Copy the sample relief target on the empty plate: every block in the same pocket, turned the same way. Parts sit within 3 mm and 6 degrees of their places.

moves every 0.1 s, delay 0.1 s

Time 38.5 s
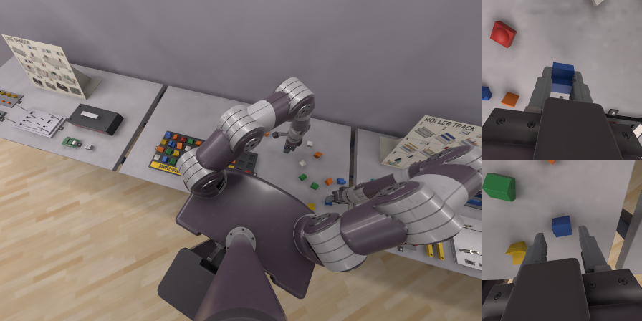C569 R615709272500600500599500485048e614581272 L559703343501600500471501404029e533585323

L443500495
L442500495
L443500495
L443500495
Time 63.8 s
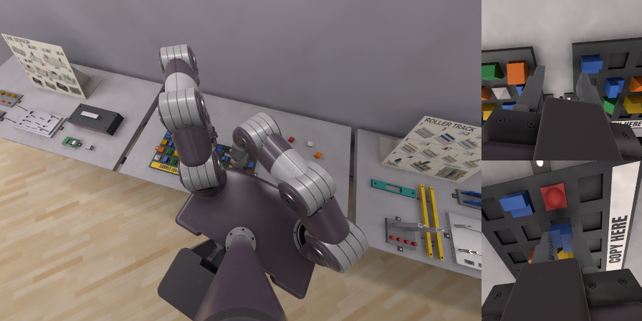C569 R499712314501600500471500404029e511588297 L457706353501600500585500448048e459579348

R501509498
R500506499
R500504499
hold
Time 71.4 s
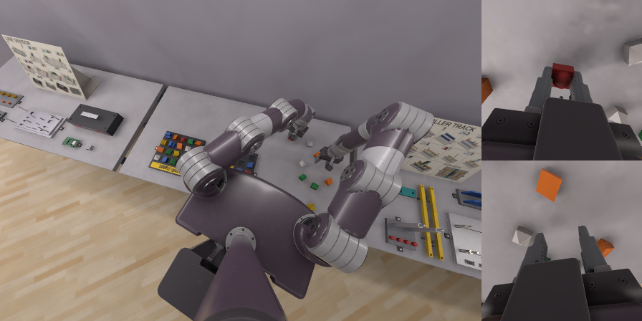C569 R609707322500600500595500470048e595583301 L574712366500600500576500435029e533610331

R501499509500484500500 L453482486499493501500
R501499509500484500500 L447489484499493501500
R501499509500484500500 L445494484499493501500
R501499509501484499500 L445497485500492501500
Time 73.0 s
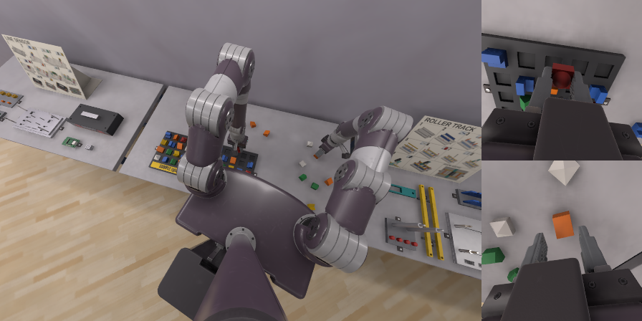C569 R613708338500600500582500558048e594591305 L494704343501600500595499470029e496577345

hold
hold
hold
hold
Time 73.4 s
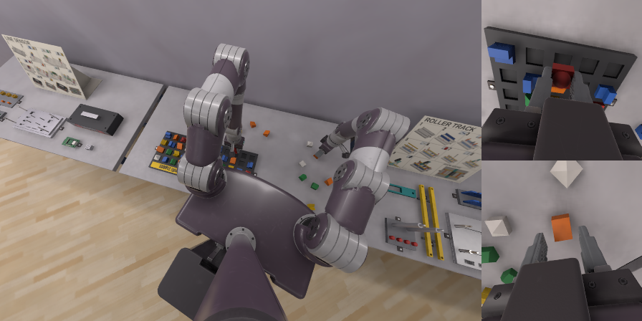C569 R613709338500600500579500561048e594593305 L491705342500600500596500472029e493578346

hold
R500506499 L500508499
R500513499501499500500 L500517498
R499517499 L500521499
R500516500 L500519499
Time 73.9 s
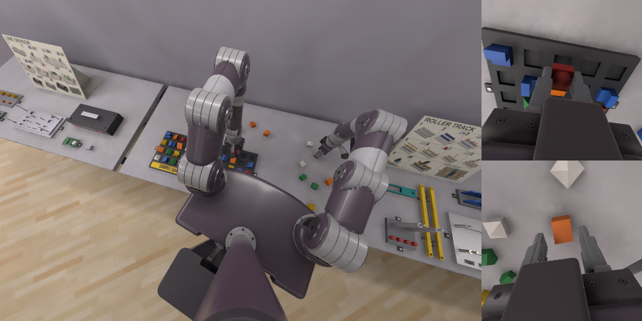C569 R613712338500600500579500562048e594595306 L491709342500600500596500472029e494582348

R499513499 L499514499
R500508499500500499469 L499510498
L499507498
R499501499 L499506499
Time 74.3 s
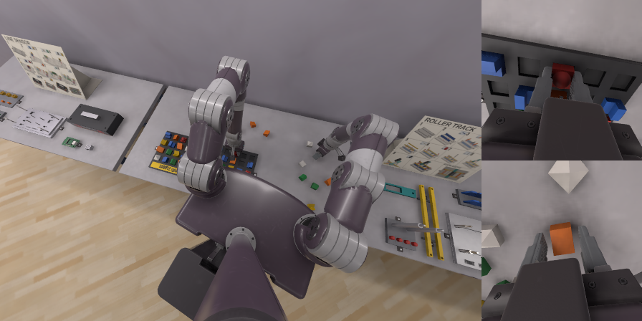C569 R613718338500600500578500562047e594600306 L491716342500600500596500472029e494589349

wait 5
L499499499
hold
hold
hold
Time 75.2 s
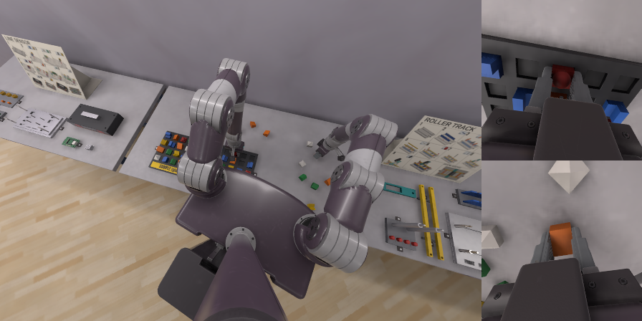C569 R613718338501600500578500562029e594601306 L491717342501600500596499472029e494590350

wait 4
R500492499 L499499499500500500510
R500484499 L499499499500500500508
R500474499
R498471498500501500500
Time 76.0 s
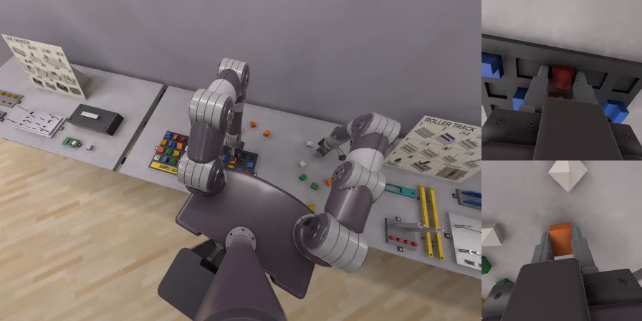C569 R613715338501600500578499562029e594598306 L491717341501600500596499472039e494590349

R491474498500504501500 L500496500
R481481498500507501500 L500492500
R466487498500510500500 L500489499
R453491498500513500500 L500486499
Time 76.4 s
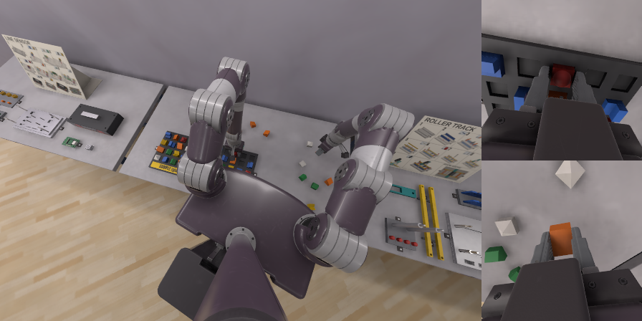C569 R609705338500600501582499558029e591588305 L491715342501600500596500472037e494589349

R447494497500514501500 L499482499
R446497497500514501500 L499480499
R446499497500514501500 L497485499500501501500
R447500496500514501500 L495492500500503501511
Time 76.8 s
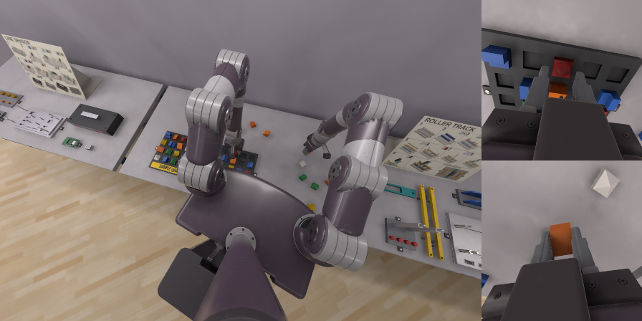C569 R589703337501600501591499541029e579581309 L491708342501600500596499472037e494582347

R447499497500514501500 L491496500500505500500
R446500497500515501500 L487497501500506500500
R445500497500515501500 L484498501500506500500
R446499497500514501500 L484499501500505500500
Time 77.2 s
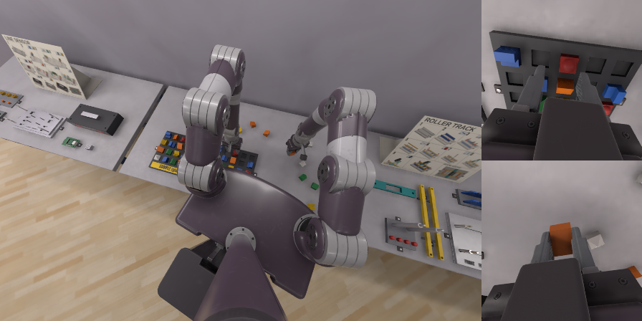C569 R570703336501600500597499523029e563580312 L488706342500600500594500467048e490579348

R446499496500514501500 L485499501500505500500
R447500496500514502500 L486499501500506501500
R447500496500514502500 L486499500500506501500
R447500497500514501500 L486499500500506500500
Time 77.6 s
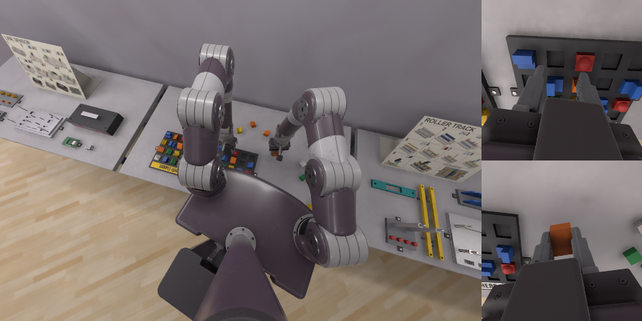C569 R545703336501600500600499500029e547579312 L482706343500600500591500458048e483579349

R448500497500514501500 L486499500500506500500
R451501496500514501500 L486499501501505501500
R463502497501512501500 L490499500501504501500
R477503498501509501500 L494499499500504500500
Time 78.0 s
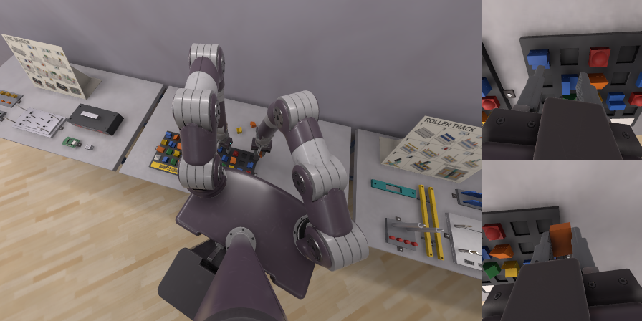C569 R524703335501600500598499479029e532581309 L476706344500600500587500451048e477579350

R489502499
R497500499
hold
hold
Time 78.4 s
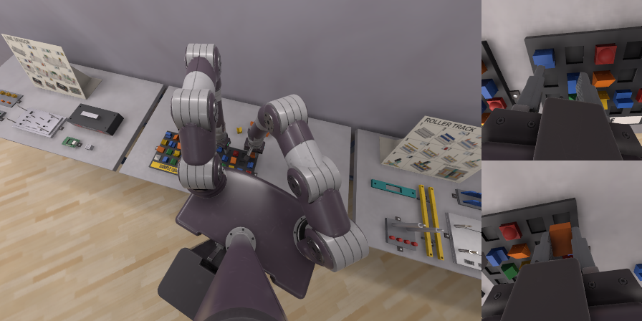C569 R517704335500600500596500472029e527583308 L474706344501600500585499448048e475579350

L500499499
hold
L501499499
L502499498
hold
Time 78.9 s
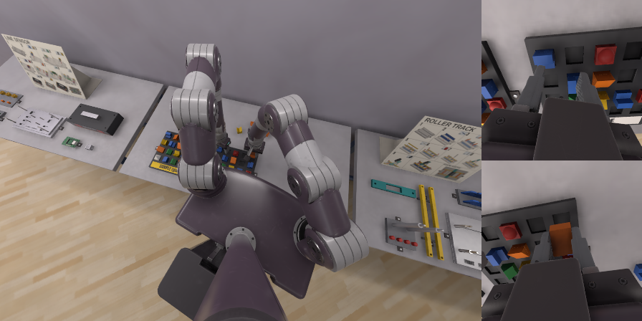C569 R517704335500600500596500472029e527583308 L474706344500600500585500448048e475579350

hold
hold
R501509498
R501518497
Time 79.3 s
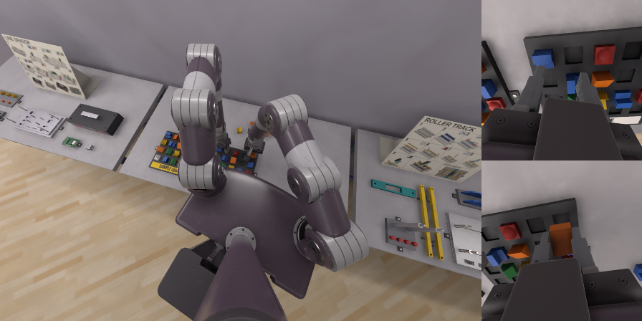C569 R517705335500600500596500472029e527583308 L474706344500600500585500448048e475579350

R501521498
R500519499
R500515499
R501510498
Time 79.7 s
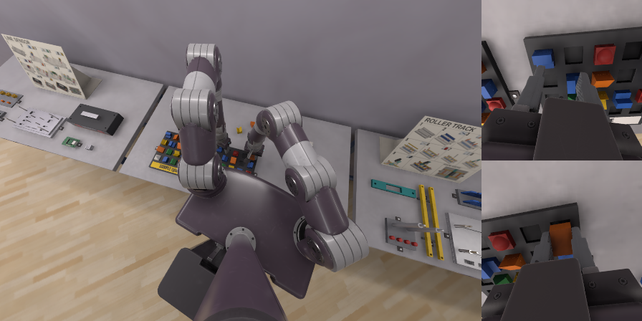C569 R518714334501600500596499472029e527590310 L474706344500600500585500448048e475579350

R501506499
R501505498
hold
hold
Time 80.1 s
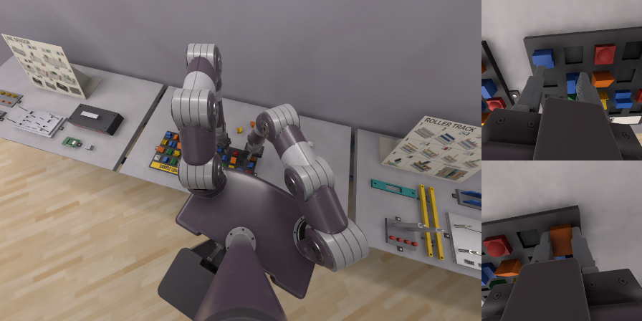C569 R518716334500600500596500472029e527594310 L474706344500600500585500448048e475579350

R500501499500501500510
R500501499500501500508
hold
hold
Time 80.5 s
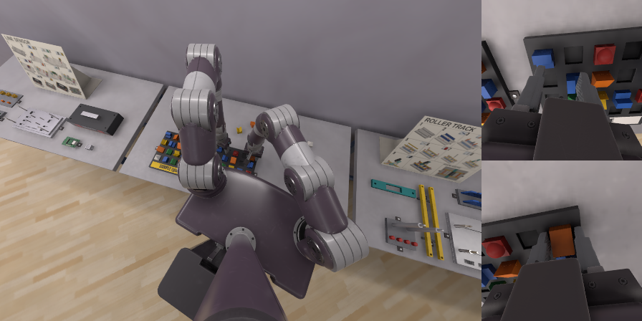C569 R518717334501600500596499471037e526594310 L474706344500600500585500448048e475579350

hold
R501498498
R501496498
R500494499
R500491499
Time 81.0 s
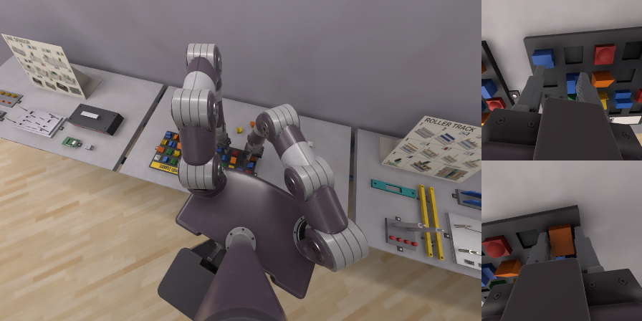C569 R518716334500600500596500471037e527594310 L474706344500600500585500448048e475579350

R500482498
R502474498 L502499499
R508479495 L509499497500502501500
R518489490 L520499496500503501500
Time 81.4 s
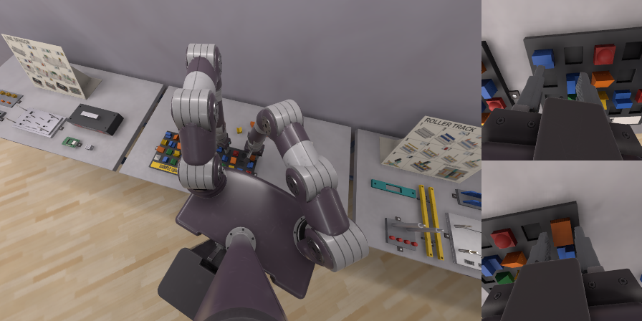C569 R518710334500600500596500471037e527587309 L475706344500600500585500448048e476579350

R534496483 L536499493500504500500
R546498477500501500511 L550499492501506499500
R552499473 L557499490501506499500
R552499473500502500500 L558498490500506499500
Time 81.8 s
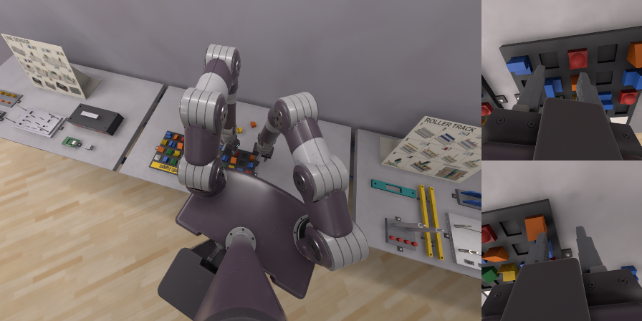C569 R531707328500600500596500471049e535582310 L488706342500600500582500442048e492579347

R551499473 L556499490499506499500
R551499473 L556499490500506499500
R552499475499501499500 L556499490500506499500
R553499475 L557499491500507499500
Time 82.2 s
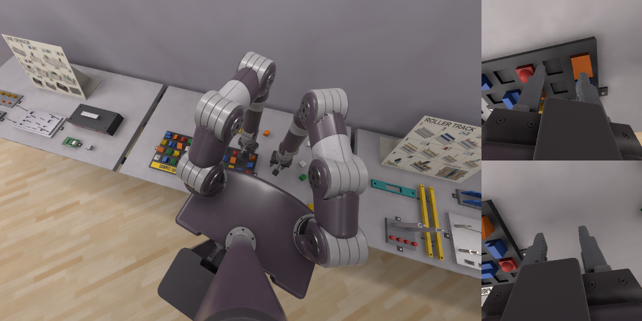C569 R551707316499600500595501469048e552579311 L511706338499600500577501436048e512579337

R552500473500501499500 L557499491500507499500
R552500472500502499500 L558498491500506499500
R552500472 L558498492500506500500
R552499473500501499500 L558498492500506500500
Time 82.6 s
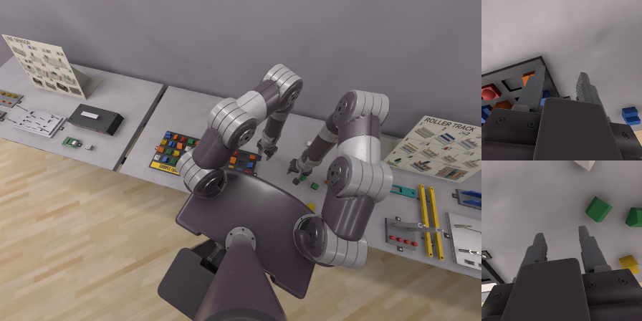C569 R573707306499600500594501467048e573579308 L534706335500600500570500429048e527580327

R552499473500501499500 L557498490500506499500
R552499474 L556498490500506499500
R552500474499502498500 L556499491500507499500
R551500474 L556500491500506499500
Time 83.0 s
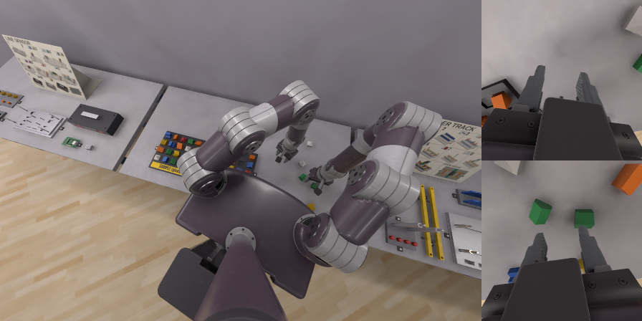C569 R594706295499600501594501466048e596579297 L558706331499600500564501423048e536584317

R549499475 L554501492499506498500
R547498476500501499500 L550502492499506498500
R535499482 L537505494500505499500
R522499489500501499500 L523506496500504499500
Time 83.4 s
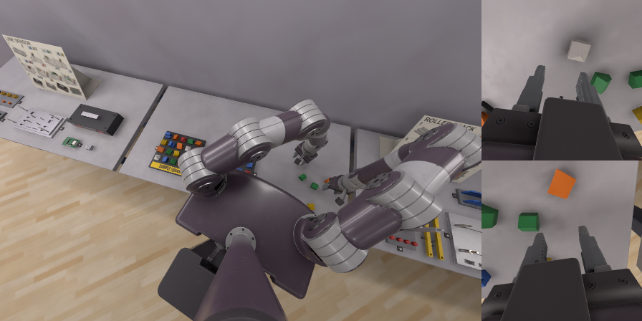C569 R614706284499600500593501464048e612579282 L580707328499600500557500417048e543594311

R509499495 L510504500
L502501501
hold
hold
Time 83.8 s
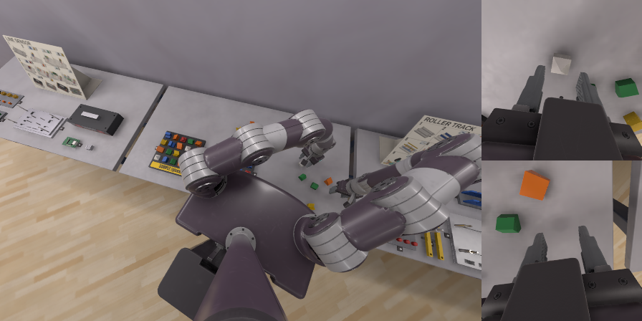C569 R620707281500600500593500463048e615579278 L587709328499600500554500416048e544599310

R500499500
hold
hold
L498499500
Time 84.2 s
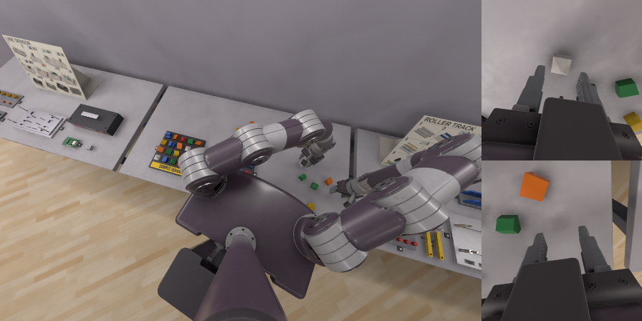C569 R620707281500600500593500463048e615579278 L587709327500600500554500416048e544599310

hold
L498499500
R499499499
hold
L499503500
L499510500500501500500
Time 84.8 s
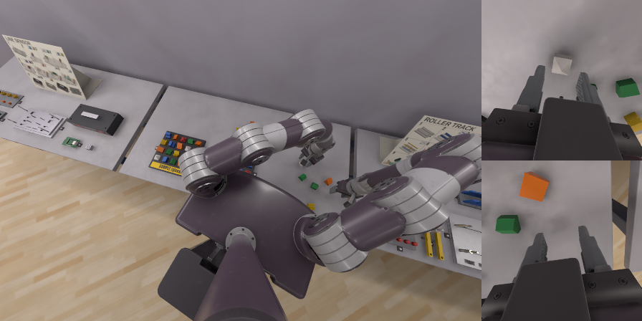C569 R620707281500600500593500463048e615579278 L587709328500600500554500416048e544599310

L498516500
L498518500
L498515500
L499511500
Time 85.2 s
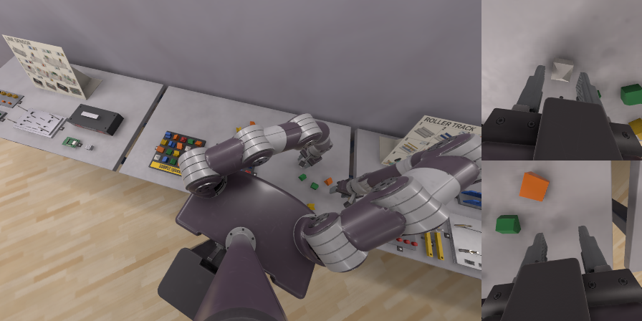C569 R620707281500600500593500463048e615579278 L587715328499600500553500415048e545605310

L499506500501500499469
hold
L499500499
hold
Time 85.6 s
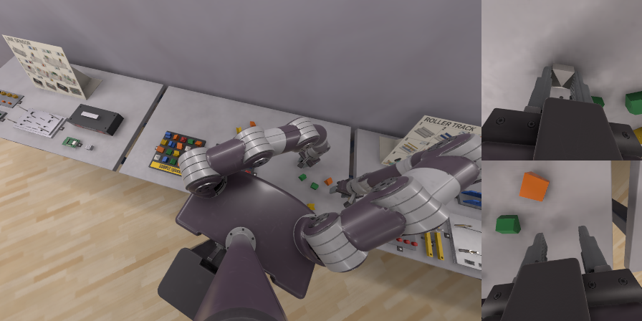C569 R620707281500600500593500463048e615579278 L587719328500600500553500415029e545608310

hold
hold
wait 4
Re506501502
hold
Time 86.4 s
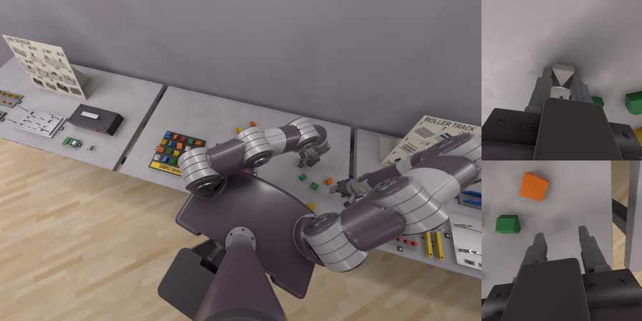C569 R621707281500600500593500463048e615579278 L587719328500600500553500415029e545609310

Re506501502
hold
R500495503 L498493499
R501491506 L498486499
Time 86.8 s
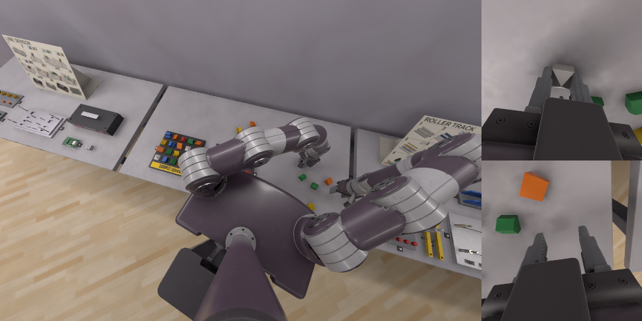C569 R621706281500600500593500463048e616579278 L587719328500600500553500415029e545608310

R501491510 L499481500
R501494511 L499482500
R503496511 L499482500
R503497512 L498482500
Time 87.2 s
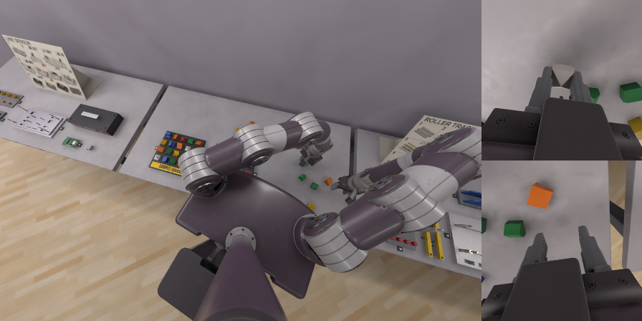C569 R622704285500600500593500463048e614577280 L587712328500600500553500415029e545602310

R503497518 L490481499500498500500
R504497522 L480480499500496500500
R505498524501500500500 L464483499500494500500
R505498524 L451487499499492501500
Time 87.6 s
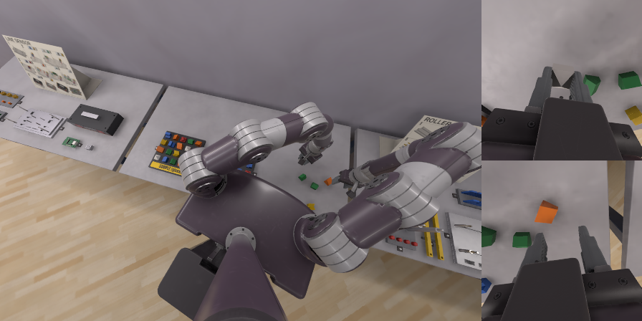C569 R624703292500600500593500463048e612577283 L583705328501600501555500417029e543593310

R506498524 L444493498499492501500
R506498524 L443496497500492501500
R506499524 L443499498500492501500
R506499524 L443499498500492501500
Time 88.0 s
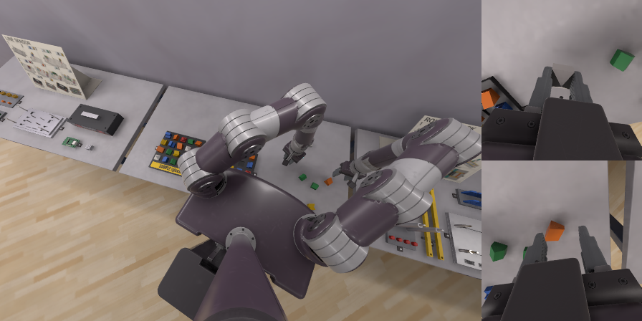C569 R627703303500600500593500463048e610579287 L559701326501600500565500424029e537580313

R506499523 L443500498500492501500
R506498524 L443500498500492501500
R506498524e498505504 L443500498500492501500e485494519
R506498524 L443500498500492500500
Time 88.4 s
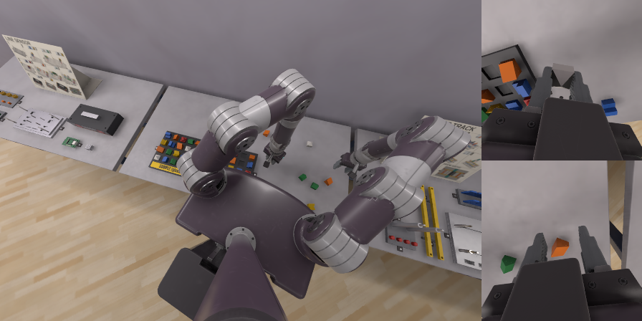C569 R631703314500600501593500463048e608582291 L536702326500600500574500432029e529575318

R506499523 L443500498500492500500
R505499521 L442501498500492501500
R504498516 L442500498501492501500
R501499510 L442500497501492501500
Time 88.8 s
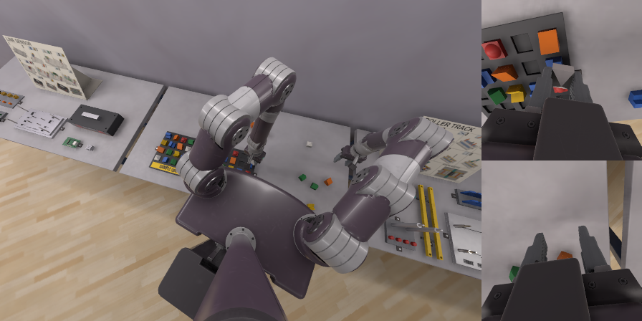C569 R634704323500600500593500463048e607587294 L513702325501600499581499441029e519576328

L442500497501492501500
R500499501 L442500498500492501500
L444500498500492501500
L447500498500492502500
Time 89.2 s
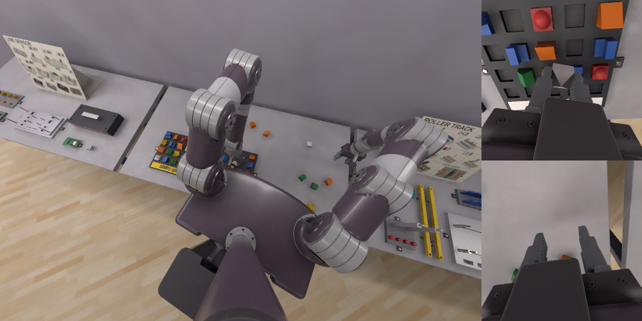C569 R634704325500600501593500463048e607589295 L490702324501600500587499451029e501578341

Re500501499 L459500497501494502500e451506515
L474500498501495502500
L488500499500497501500
hold
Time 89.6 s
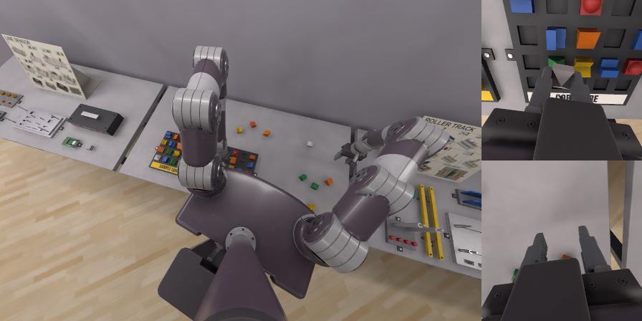C569 R635703325500600501593500463048e608588294 L476702323500600500591500459029e480580348

R500499499
hold
hold
hold
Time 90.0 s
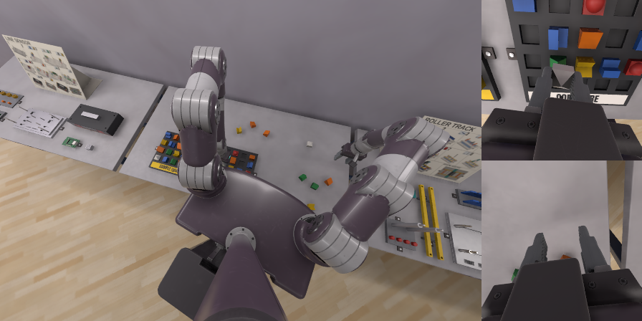C569 R634703325500600501593500463048e607588294 L475702323500600500591500459029e478580348

R499499499
R499499499
R499499499
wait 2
B498501505
B493504519
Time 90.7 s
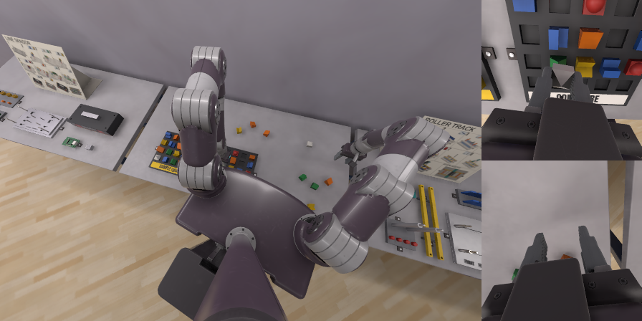C569 R634703325500600501593500463048e607588294 L475702323500600500591500459029e478580348

B486507536
B482509546
B483508543
B488506530
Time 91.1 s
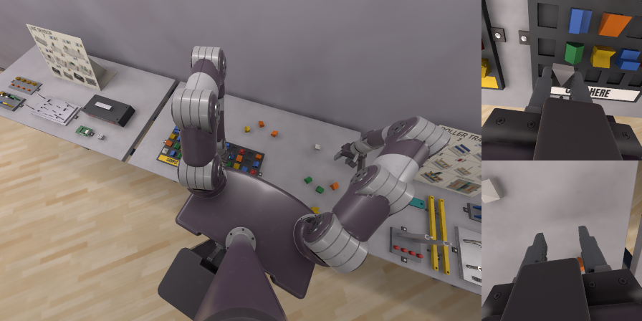C569 R633703324500600501593501463048e606588294 L475702322500600500591500459029e477580347

hold
hold
hold
hold
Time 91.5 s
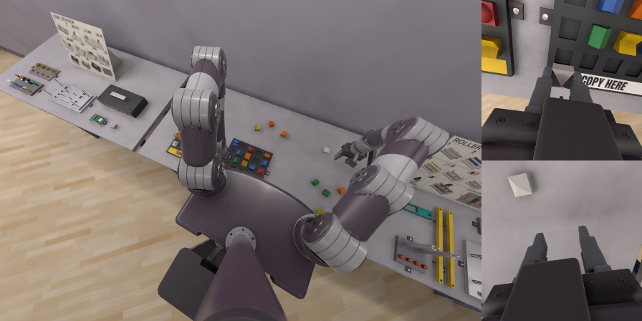C569 R635703325500600501593500463048e608588295 L476702323500600500591500459029e479580349

hold
hold
hold
hold
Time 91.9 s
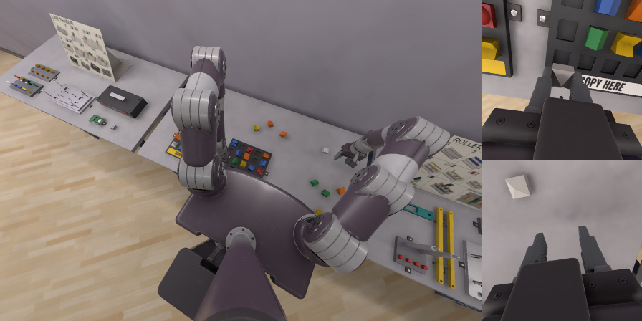C569 R634703325500600501593500463048e607588294 L475702323500600500591500459029e478580348

hold
L500507500
L499515500
L499518500
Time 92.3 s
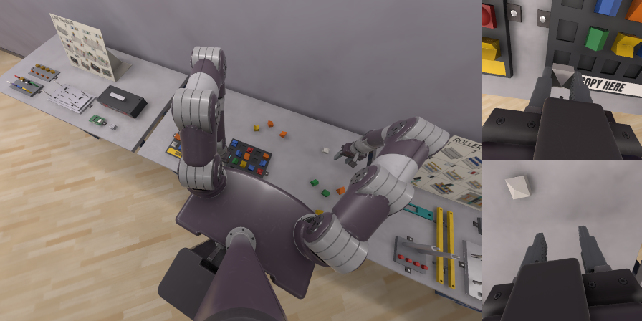C569 R634703325500600501593500463048e607588294 L475703323500600500591500459029e478581348

L499518500
L499518499
L500518499
L500514499
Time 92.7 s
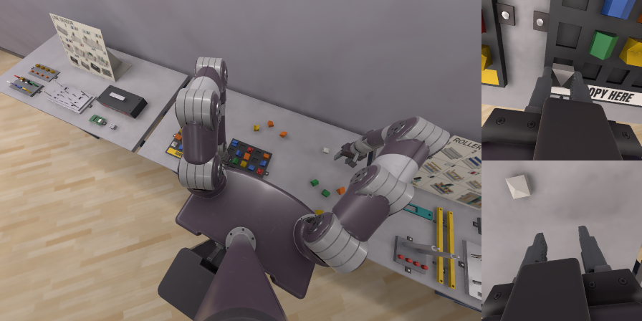C569 R634703325500600501593500463048e607588294 L475711323500600500591500459029e478590351

L499510499
L499507499
L500505499
L500502499
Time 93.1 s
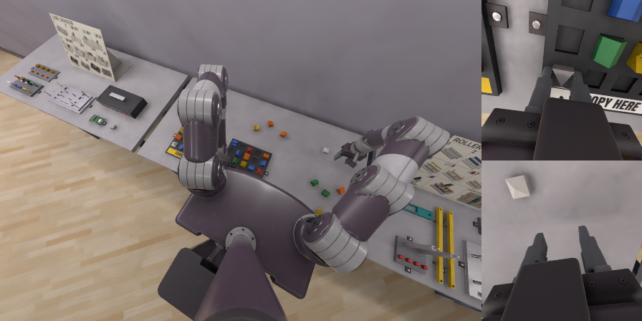C569 R634703325500600501593500463048e607588294 L475717323500600500591500459029e478596351

hold
hold
L500499499
hold
hold
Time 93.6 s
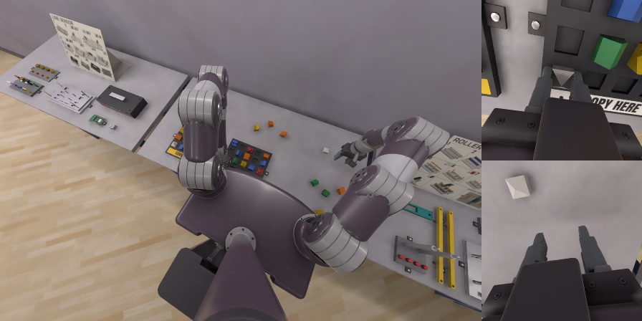C569 R634703325500600501593500463048e607588294 L475717323500600500591500459029e478596351

hold
R498500502 L499500499500500500510
R497501506 L499500499500500500508
R496503511
R494504515 L499498500
